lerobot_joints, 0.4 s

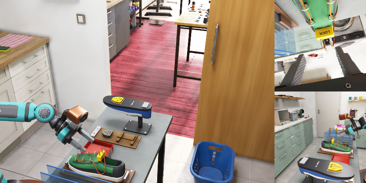R joints -34 -34 130 -38 35 46, 459 177 1026, 83 14 -53, -17 99 0, 60. Camera 1139 -560 1851, -44 75 -50, 86 50 0
{"j1.pos": -34.2, "j2.pos": -33.8, "j3.pos": 129.9, "j4.pos": -37.9, "j5.pos": 34.7, "j6.pos": 46.1, "grip.pos": 54}

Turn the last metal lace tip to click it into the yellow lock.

{"j1.pos": -32.3, "j2.pos": -31.5, "j3.pos": 119.1, "j4.pos": -17.3, "j5.pos": 54.6, "j6.pos": 26.9, "grip.pos": 73}
